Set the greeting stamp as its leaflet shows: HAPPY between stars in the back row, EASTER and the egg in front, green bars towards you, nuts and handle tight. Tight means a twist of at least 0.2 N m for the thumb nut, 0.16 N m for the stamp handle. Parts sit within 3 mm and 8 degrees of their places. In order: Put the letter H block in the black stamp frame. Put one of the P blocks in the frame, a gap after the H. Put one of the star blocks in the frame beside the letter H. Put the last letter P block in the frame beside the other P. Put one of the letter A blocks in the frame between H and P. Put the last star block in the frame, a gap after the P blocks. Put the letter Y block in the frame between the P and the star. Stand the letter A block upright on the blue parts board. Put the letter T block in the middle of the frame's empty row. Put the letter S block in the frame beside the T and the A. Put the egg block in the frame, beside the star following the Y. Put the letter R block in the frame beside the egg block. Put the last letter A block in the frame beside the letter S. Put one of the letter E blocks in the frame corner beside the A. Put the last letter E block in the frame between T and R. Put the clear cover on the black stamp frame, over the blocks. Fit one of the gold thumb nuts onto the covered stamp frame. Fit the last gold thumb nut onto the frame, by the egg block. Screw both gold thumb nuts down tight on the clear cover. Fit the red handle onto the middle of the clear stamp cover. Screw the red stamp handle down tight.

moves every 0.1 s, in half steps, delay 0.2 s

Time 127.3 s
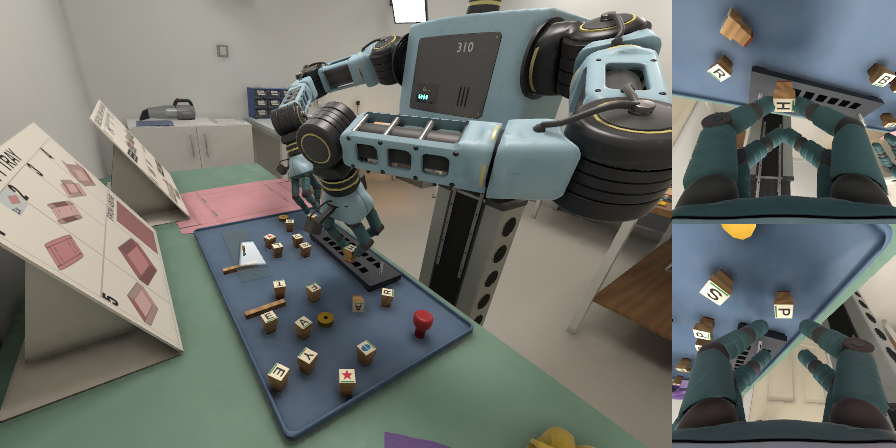C526 R493575433535591477553501585030t519477631i519523631m481523631r481477631e484505519 L515567373530591529432500573013t518515629i519485630m481495627r481505627e567513323

L515498522500654500500e421424545
L512498521498652500500e433430544
L510502519498646500500
L508508517498632498500
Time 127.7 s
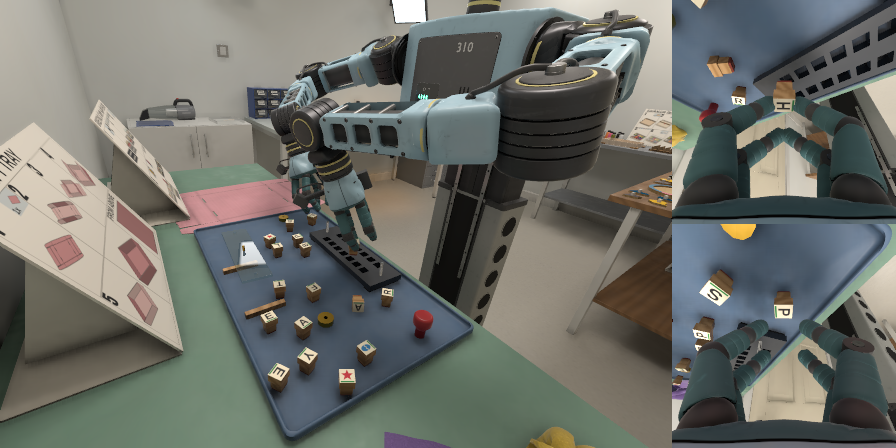C526 R493575433535591477553501585030t519477631i519523631m481523631r481477631e484505519 L518567377541591496511499599013t518515629i519485630m481495627r481505627e553505330

L506522513500600498500t500477489m500525483
L503536510500566498500
L503542506500536500500
L502540504
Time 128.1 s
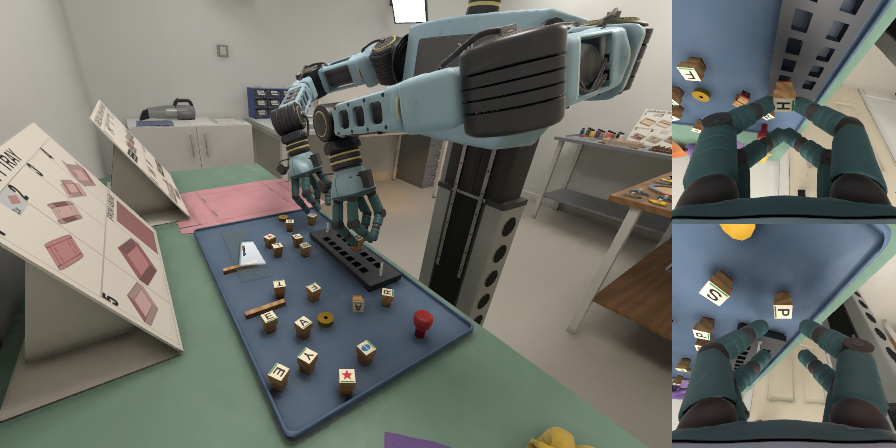C526 R493575433535591477553501585030t519477631i519523631m481523631r481477631e484505519 L518568379528591468575500567013t518515629i519485630m481495627r481505627e546499336

L504526500
hold
hold
hold
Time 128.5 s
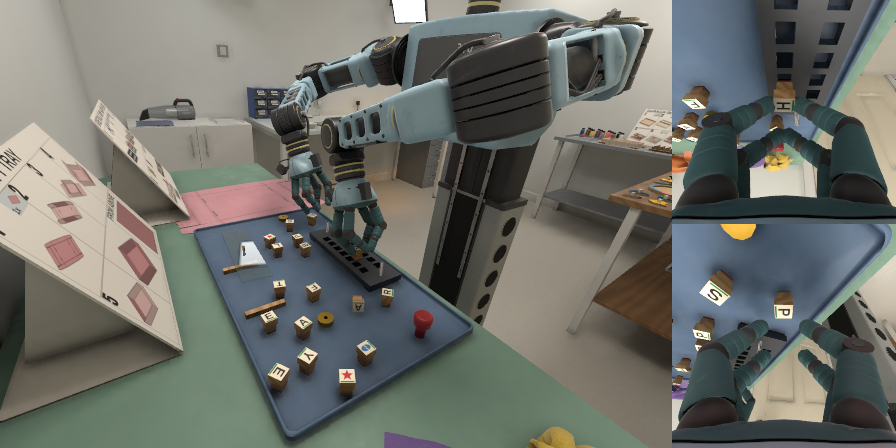C526 R492575433535591477553501585030t519477631i519523631m481523631r481477631e484505519 L518575379523590464584500554013t518515629i519485630m481495627r481505627e545501338

L502500500
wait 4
R504498498
hold
hold
hold
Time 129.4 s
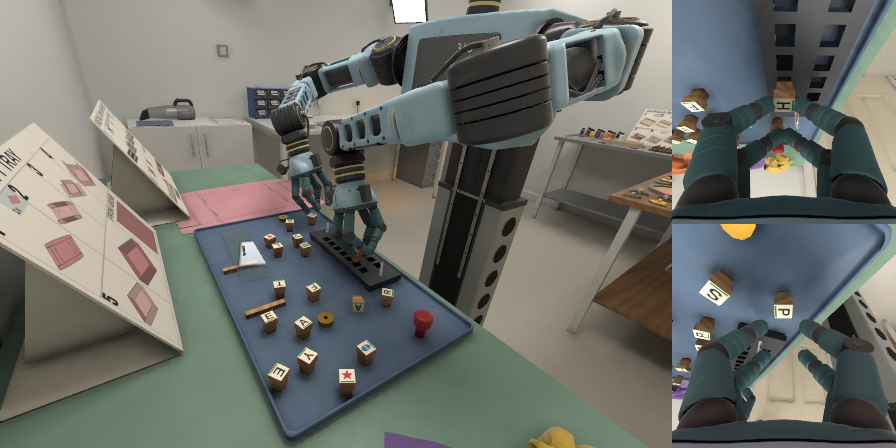C526 R493575433535591477553501585030t519477631i519523631m481523631r481477631e484505519 L518575379523591464584500554013t518515629i519485630m481495627r481505627e545501338

R502506500 L504502500
R504514500502502500500 L504504498
R504524500 L504508498
R502528500 L502512498
R502528500 L502518500
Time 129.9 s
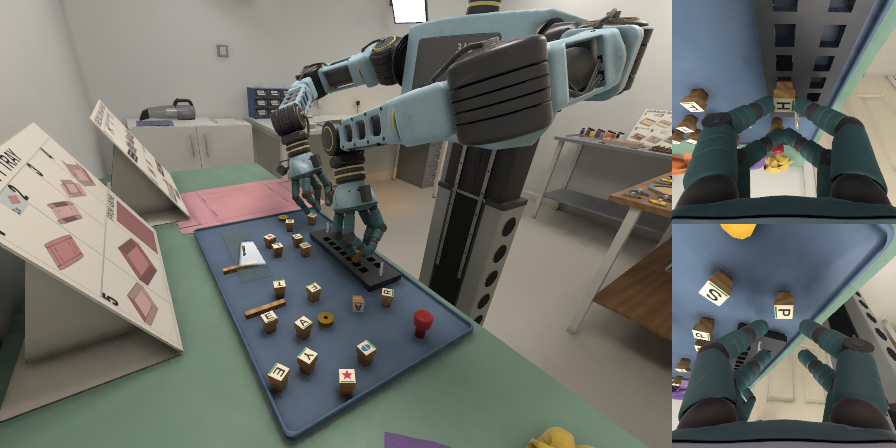C526 R493576433535591477553500585030t519477631i519523631m481523631r481477631e484505518 L519576379523591464584500554013t518515629i519485630m481495627r481505627e545501338

R502524500 L502520500
L502518500
L502514500
hold
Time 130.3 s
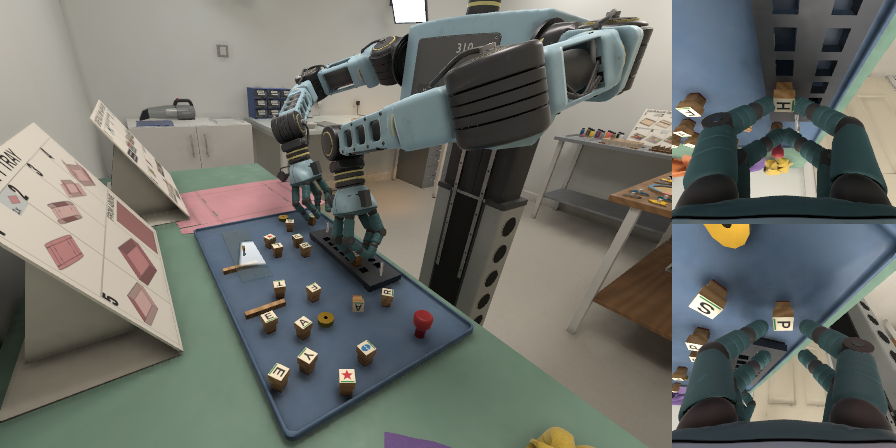C526 R493580433536591478554500584030t519477631i519523631m481523631r481477631e483507517 L519578379523591464584500554013t518515629i519485630m481495627r481505627e545502338

hold
L502502500
hold
hold
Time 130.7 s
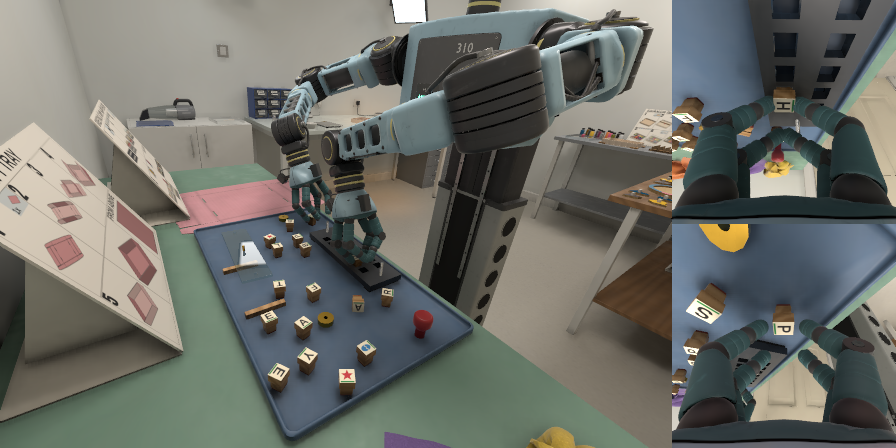C526 R493581433535591478554500584030t519477631i519523631m481523631r481477631e483507517 L518580379523591464584500554013t518515629i519485630m481495627r481505627e545503339

hold
Rt500505500i500490500m500494500r500510500 Lt500488496i500520491m500514493r500486493
R502500500 Lt500499500i500499500m500499500r500499500
Rt500506500i500495500m500494500r500505500 L502500500t500502500i500498500m500498500r500502500
Rt500506500i500496500m500494500r500504500 Lt500504500i500496500m500496500r500504500
Rt500505499i500493498m500493498r500506498 Lt500506500i500495500m500491501r500510501
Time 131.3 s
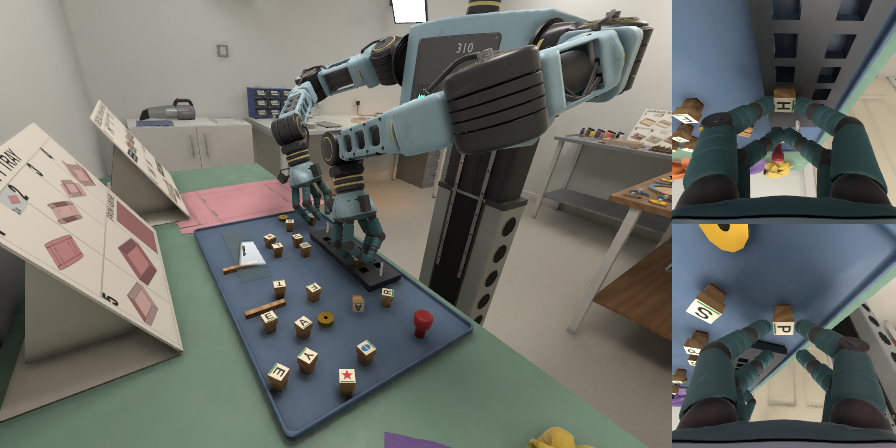C526 R493581433535591478554500584021t519480631i519517631m481520631r481483631e483507517 L518580379523591464584500554015t518516630i519485630m481494627r481505627e545503339

Rt500514494i500476489m500478490r500522490 Lt500508500i500494500m500489502r500512502
Rt500522488i500465478m500468480r500532480 Lt500504501i500496501m500489503r500512503
Rt500519490i500468481m500476485r500524485 Lm500492503r500509503
Rt500517492i500472485m500484490r500516490 Lm500494502r500506502
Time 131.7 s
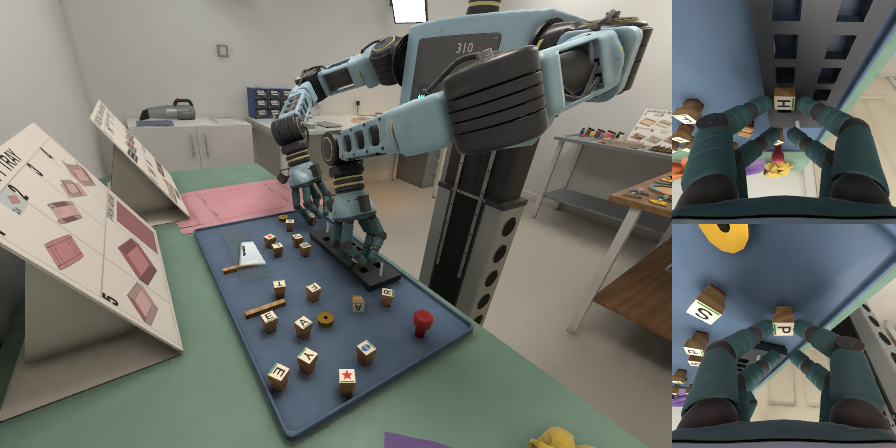C526 R493581433535591478554500584015t519484631i519515631m481511629r481491629e483508517 L518580379523591464584500554026t518522630i519479630m481486628r481513628e545503339

Rt500516493i500473485m500485491r500515491
Rt500517492i500471484m500483490r500517490
Rt500518492i500470483r500518489
Rm500482489 L502492500
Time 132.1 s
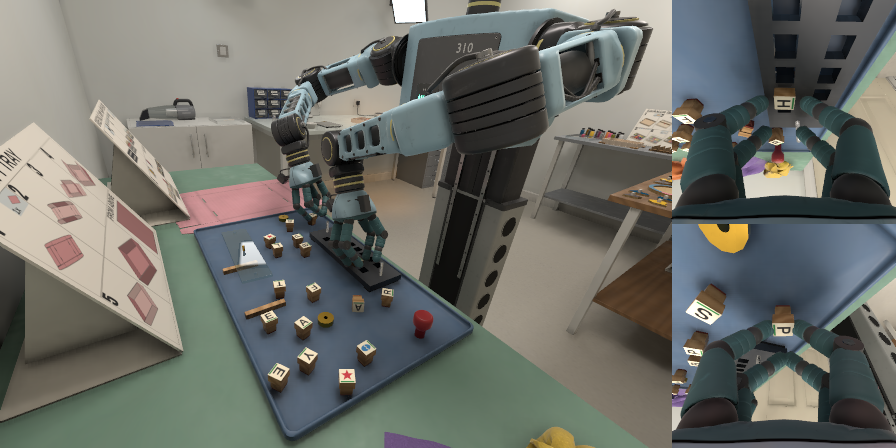C526 R493581433535591478554500584014t519484630i519514631m481506627r481496627e483508517 L518580379523591464584500554030t518523631i519477631m481478631r481522631e545503339

L502480500
L504462496500498500500
L503448488500494500500
R504490498 L500446464500484500500
R504476498 L498458432500470500500
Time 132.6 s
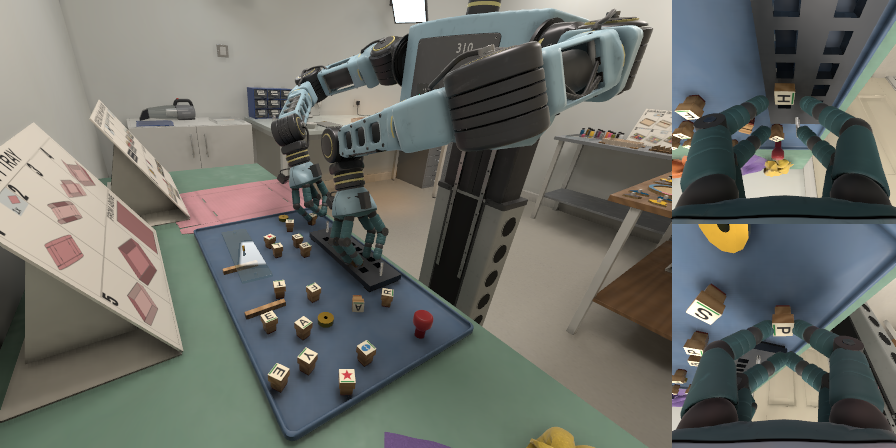C526 R493581433535591478554500584014t519484630i519514631m481506627r481496627e483508517 L518578379523591464584500554030t518523631i519477631m481478631r481522631e545502338

R504456498498498500500 L494472396500454500500
R504436496498494500500e496476504 L491486368500440500500
R511430489500476500500e484480486 L488494348500432500500
R517436476500448500500 L490498340500428500500
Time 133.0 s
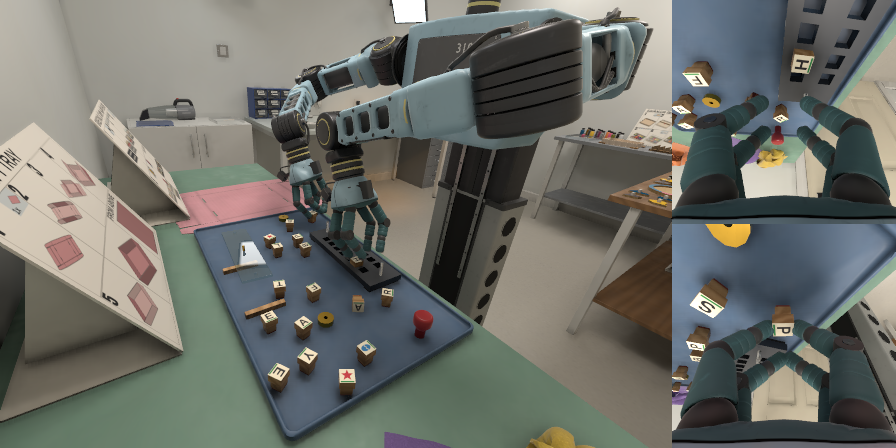C526 R493578433535591477554500584014t519484630i519514631m481506627r481496627e483507518 L518571371527591468576500565030t518523631i519477631m481478631r481522631e549498332

R528454461502416500500 L489498336500426500500
R534472448502386500500 L487500336498426500500
R537486439502368500500 L488500340498428500500
R537494435500356500500 L488500348498430500500
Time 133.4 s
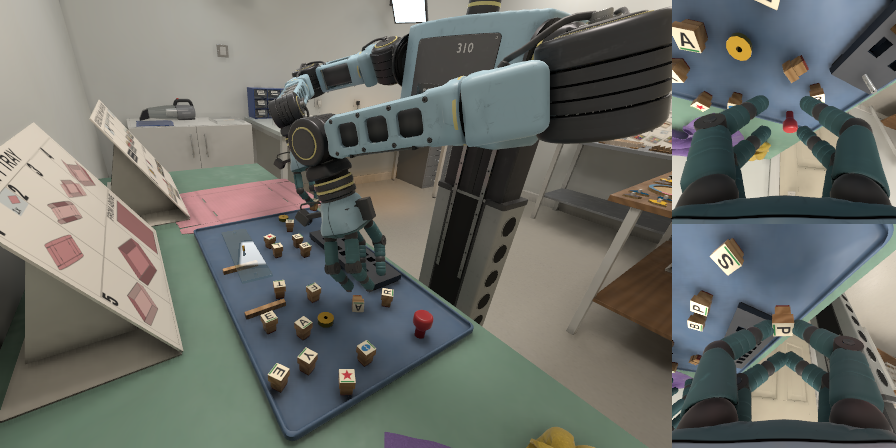C526 R495569430539591485534501594014t519484630i519514631m481506627r481496627e480505513 L516570347538591481546499589030t518523631i519477631m481478631r481522631e560497322

R537496433500354500500 L491504370498442500500
R536498431500352500500 L495514404498456500500
R534496430500352500500e502486323 L497524440498472502500
R532498428500352500500e512456325 L499528472
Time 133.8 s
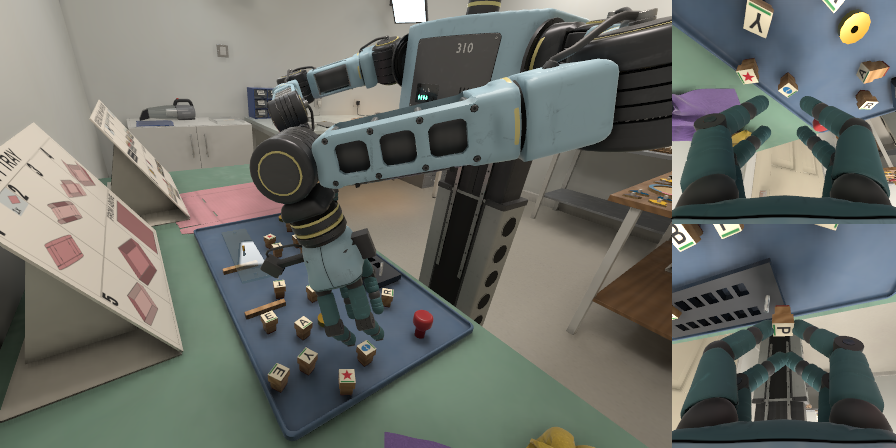C526 R500567421539591516461500592014t519484630i519514631m481506627r481496627e473510488 L514570323543590497509499600030t518523631i519477631m481478631r481522631e564497320

R530498428500352500500e523436334 L501524490
R526498427498352502500e535424347 L502514500498500500500
R524500427498358502500e543436370
R522506431498368502500
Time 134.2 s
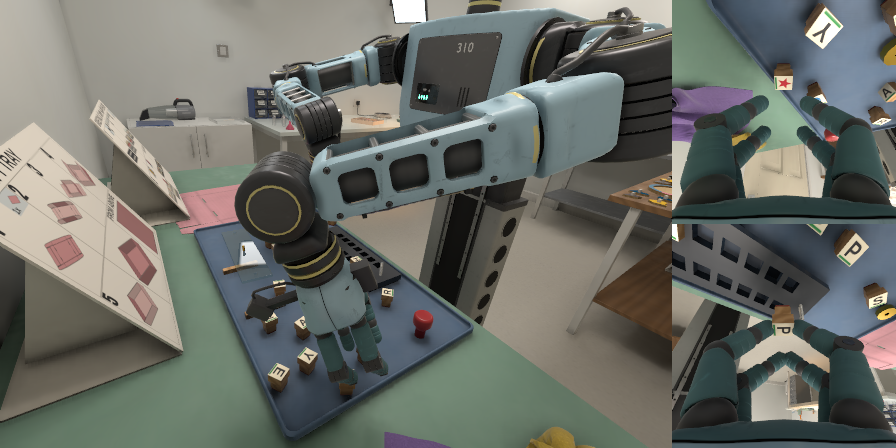C526 R505567410515590540406500535014t519484630i519514631m481506627r481496627e474506460 L513574315542591502496499600030t518523631i519477631m481478631r481522631e563500321

R518516444500394500500
R514532462500426500500
R508540479498456500500
R505540491i500469482
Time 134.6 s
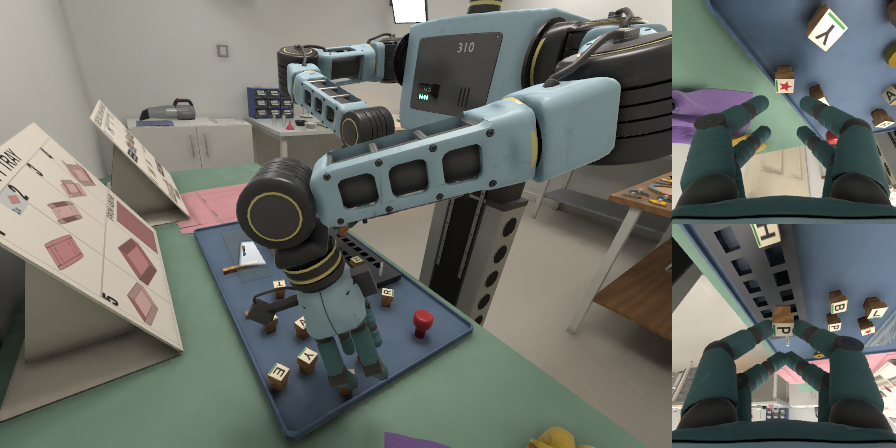C526 R508568398484590540407500463014t519484630i519514631m481506627r481496627e481498441 L513575315542591502497500600030t518523631i519477631m481478631r481522631e563500321

R502532498
hold
hold
hold
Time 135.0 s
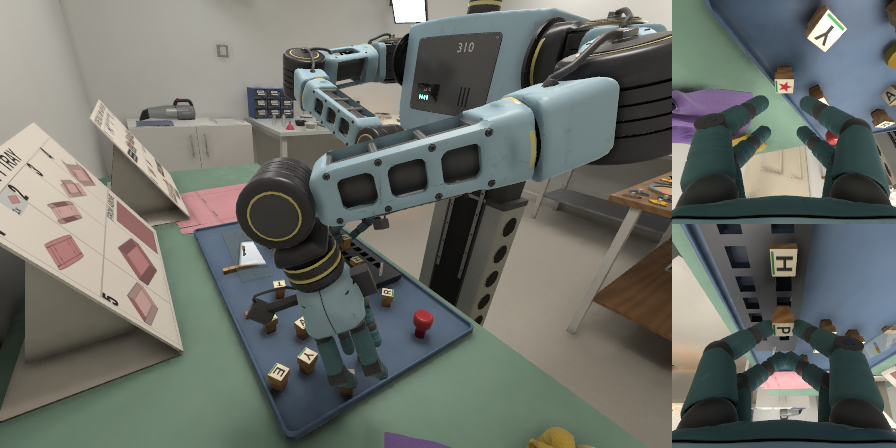C526 R508574395477590536416500446014t519484630i519514631m481506627r481496627e484500438 L513575315542591501497500600030t518523631i519477631m481478631r481522631e563500321

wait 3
R500500504 L500498504
R499500506
hold
L500498504
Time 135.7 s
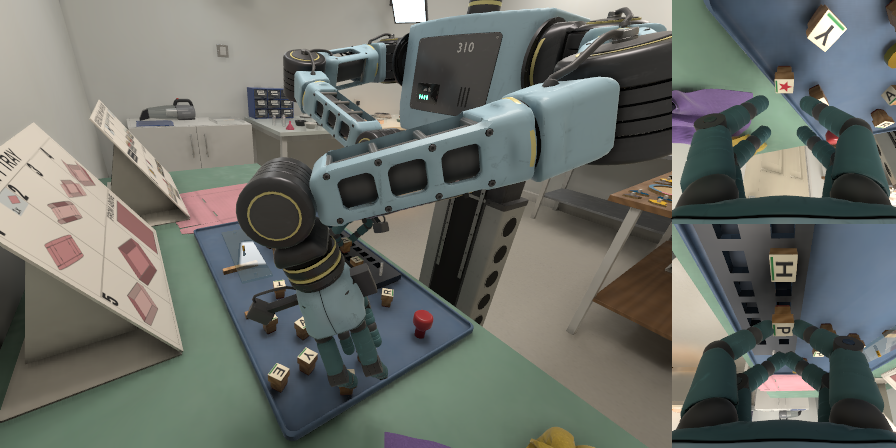C526 R508575395477591535416500446014t519484630i519514631m481506627r481496627e484500438 L513575315542591501497500600030t518523631i519477631m481478631r481522631e563500321

hold
L500498504
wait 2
R500500502500498500500 L500504502
R498502502 L500512502500498500500
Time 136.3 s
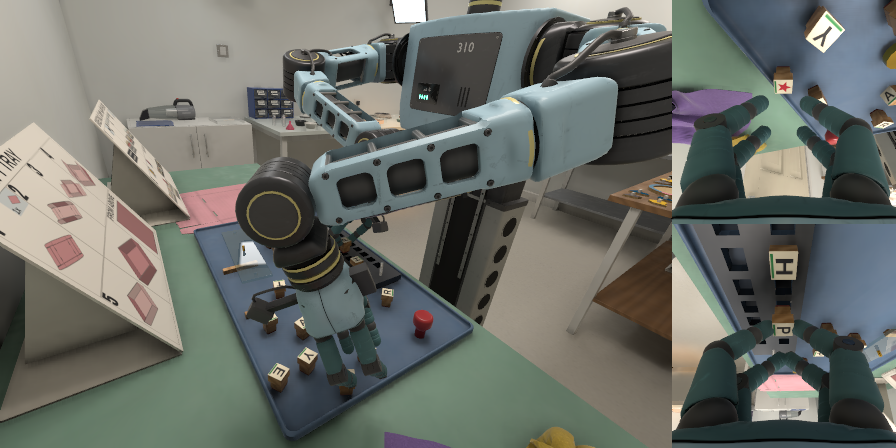C526 R508575396477591535416500446014t519484630i519514631m481506627r481496627e484500438 L513575315542591501497500600030t518523631i519477631m481478631r481522631e562500321

R498508500500496500500 L502522502
R500512502 L502528502
R500516502 L502526504
R500518502 L500522502
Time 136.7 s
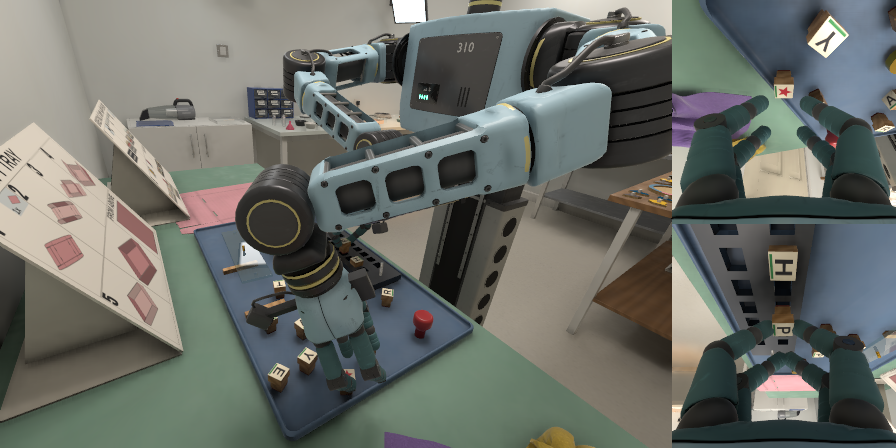C526 R508576395476591535417500445014t519484630i519514631m481506627r481496627e484500438 L513577315542591502496500600030t518523631i519477631m481478631r481522631e562501322

R500516502 L500514502
R500514504
Rt500517493i500469481
hold
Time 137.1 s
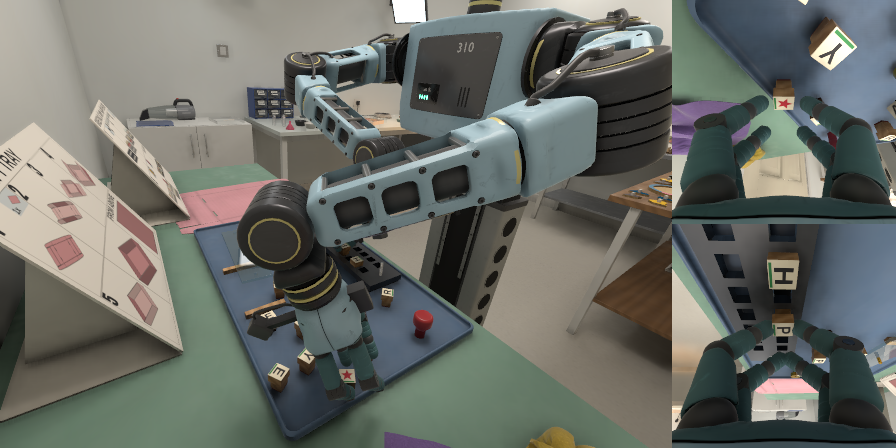C526 R508579395476591535417500444014t519484630i519514631m481506627r481496627e484502438 L513581315542591502496500600030t518523631i519477631m481478631r481522631e561503323

hold
R500500502
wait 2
Rt500513495i500476487m500486492r500514492 Lt500494500i500505500m500505500r500495500
Rt500505499i500491497m500495498r500505498 Lt500490500
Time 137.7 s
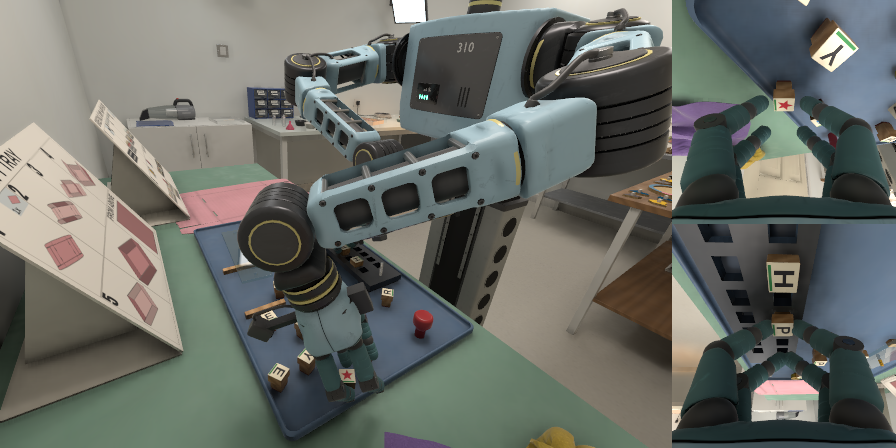C526 R508580395476591535417500444014t519484630i519514630m481506627r481496627e485502438 L513581315542591502496500600030t518523631i519477631m481478631r481522631e561503323

Rt500499500i500501500m500501500r500499500 Lt500495500i500505500r500495500
Rt500497500i500503500m500503500r500497500 Lt500495500i500505500m500505500r500495500
Rt500495500i500505500m500505500r500495500 Lt501500500i500502500m500505500r500495500
Rt500493500i500508500m500510502r500488502 Lt500499500m500501500r500499500
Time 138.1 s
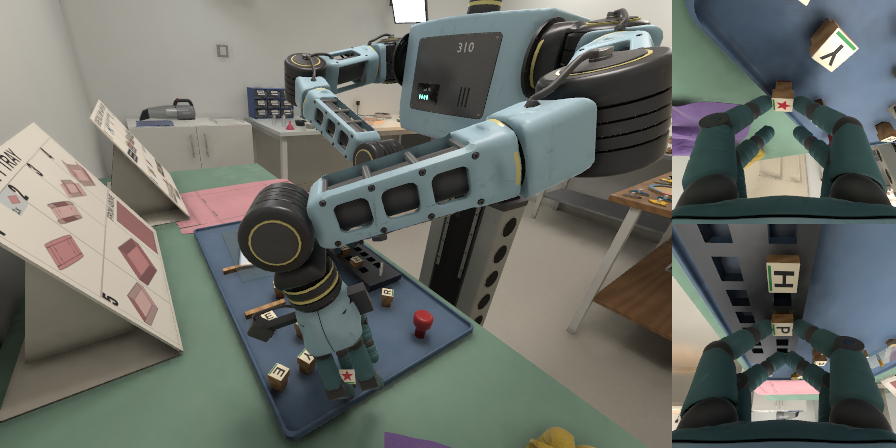C526 R508580395476591535417500444017t519482631i519515631m481508628r481494627e485502438 L513581315542591502496500600019t518516631i519481631m481482631r481518631e561503323

Rt500495500m500511503r500487503 Lt500490496i500516494m500514494r500486494
Rt500499500i500504500m500510503r500488503 Lt500480491i500529485m500526486r500474486
Rm500507502r500492502 Lt500478488i500533481m500530482r500470482
Rr500495501 Lt500480490i500530483m500519488r500481488
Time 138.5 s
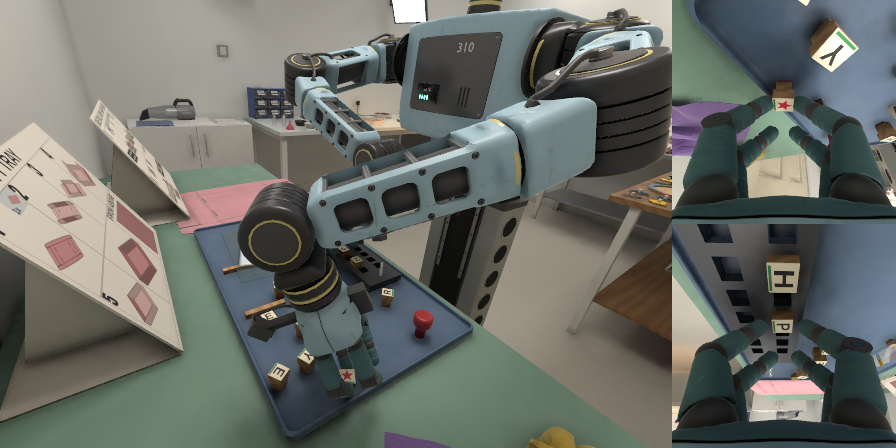C526 R508580395476591535417500444031t519476631i519522631m481517630r481484629e485502438 L513581315542591502496500600015t518515631i519483631m481490629r481510629e561503323

Lt500481491i500530484m500518490r500482490
Lt500482492i500529485m500517491r500483490
R502498502m500501500 Lm500516491r500483491
R502484502 Lr500484491
R500468502500504500500 Lt500483492i500528486m500515491
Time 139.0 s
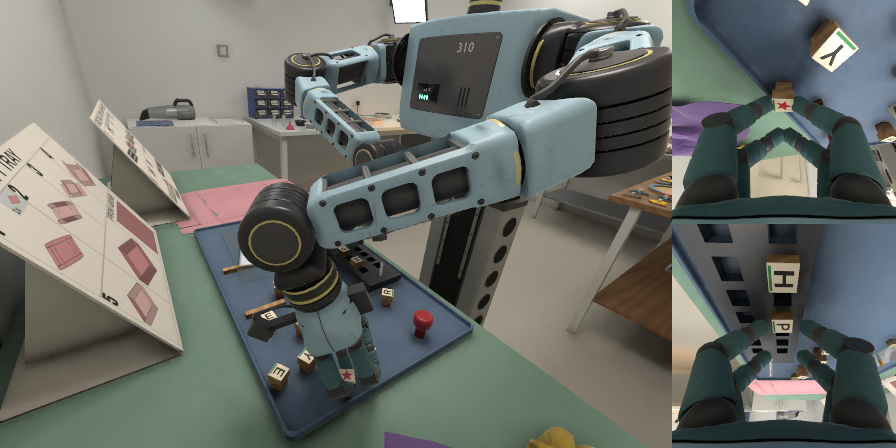C526 R508580395476591535417500444030t519477631i519523631m481522631r481478631e485502438 L513581315542591502496500600013t518514630i519484631m481495627r481505627e561503323

R499450506500512500500 Lt500483493i500527487m500515492r500485492
R495444509500528500500 L500496504t500484493i500526487m500514492
R487454514500560500500 L500484504r500486492
R480470518500594500500 L502468504i500526488m500513493
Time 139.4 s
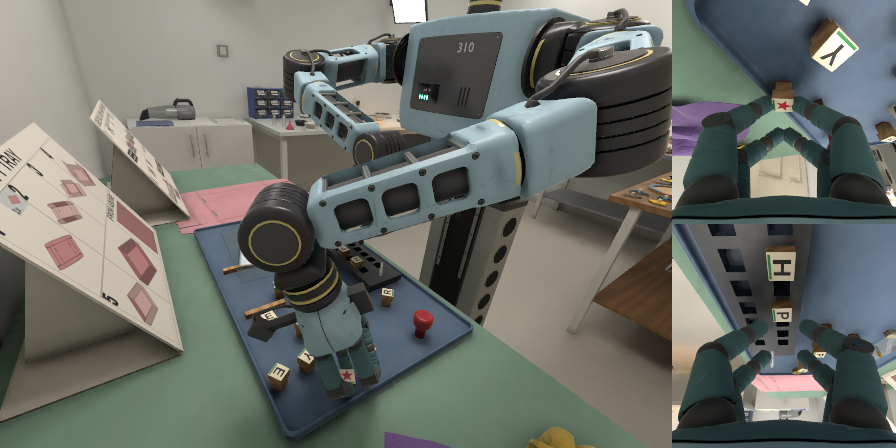C526 R508575395478591536415500447030t519477631i519523631m481523631r481478631e484501438 L513581315542591502496500600014t518514630i519484631m481495627r481505627e561503323

R474486523500622498500 L503448506498498500500t500485494i500525488r500486493
R472494523500640498500 L504432514500490500500r500487493
R470496522502650500500 L506430538500470500500
R470498520502654500500 L510438565500444500500
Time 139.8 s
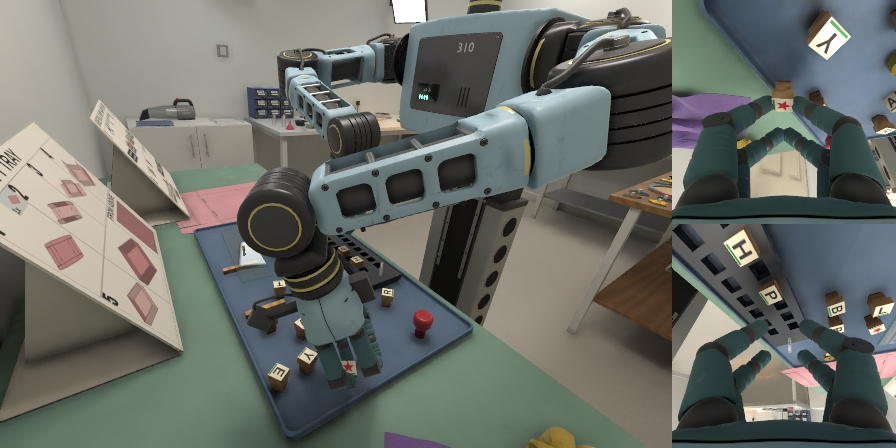C526 R505570398498591541400500495030t519477631i519523631m481523631r481478631e480500443 L513576315542591502496500600014t518514630i519484631m481495627r481505627e562501322

R466498518502654500500 L514458601500412500500
R466500516500654500500 L517476629502386500500i500524489m500512494r500488493
R461500513500654500500 L519490647502368500500
R459500513500656498500 L520494653504360498500e571508472
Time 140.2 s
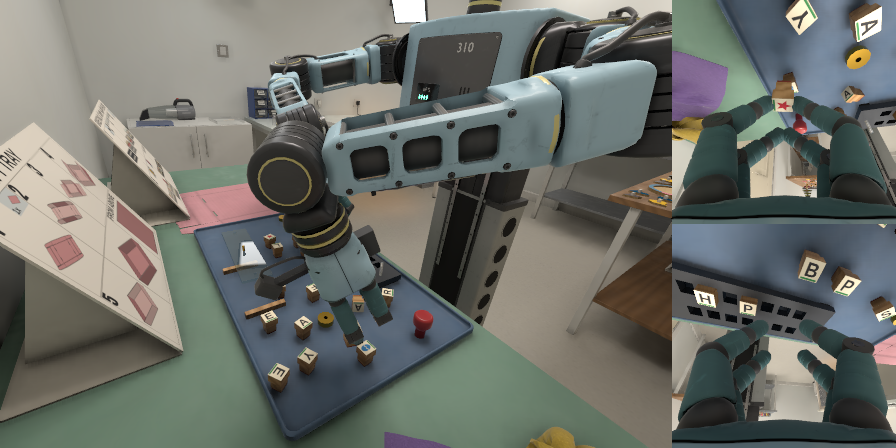C526 R501570400529591529429500571030t519477631i519523631m481523631r481478631e474503456 L514568326538591514465501594014t518514630i519484631m481495627r481506627e567498318

R457498511500656498500 L518496655504358500500
R455498511500656498500 L518496655506356499500
R453498511500652498500e503486612 L516498653506356499500
R453500511500644498500e510488600 L515498647506358501500t500486494m500511494r500488494
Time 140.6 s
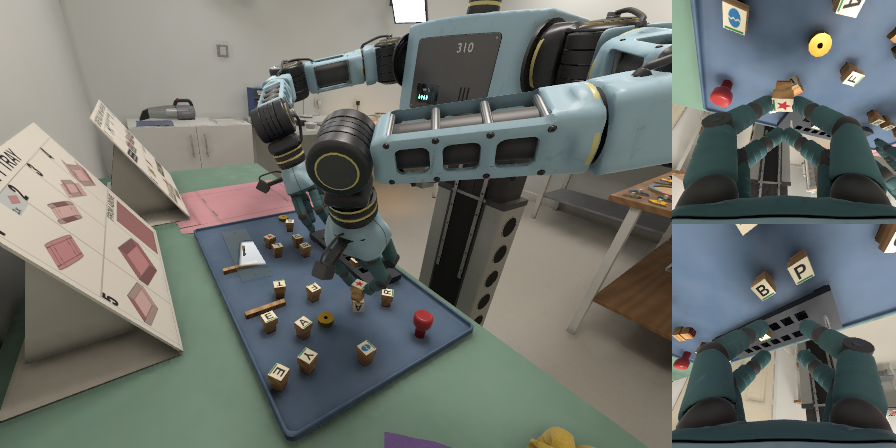C526 R494570401541591497507500600030t519477631i519523631m481523631r481478631e471505476 L516567350518592535411500545014t518514630i519484631m481494627r481505627e577499314

R461506509500618498500e510492573 L513504633506370501500i501524489
R471516507500588498500e510500549 L514510617508388501500i501524489
R482524504498552498500e507506523 L510524585508420501500i501524489
R492528503 L506534556506450501500
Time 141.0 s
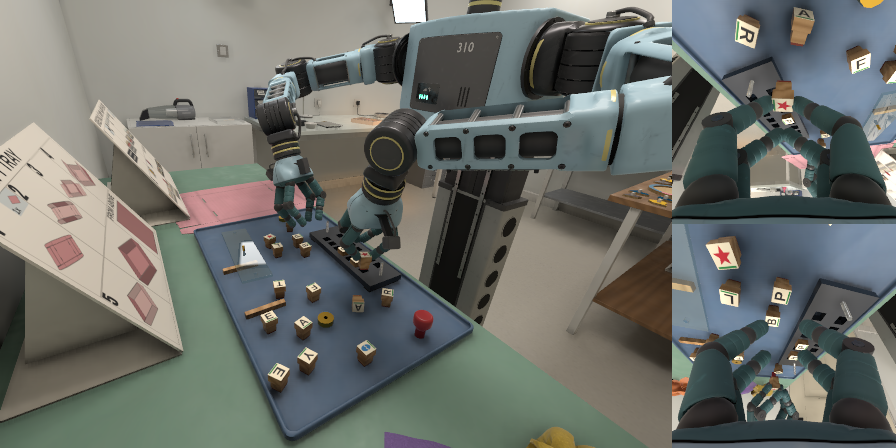C526 R487571402528591470573500569030t519477631i519523631m481523631r481478631e472503492 L517568372489592538404499473014t518514630i519484631m481494627r481505627e586499312

R498522502500510500500 L503538528
L504534514502490502500
L503524506
hold
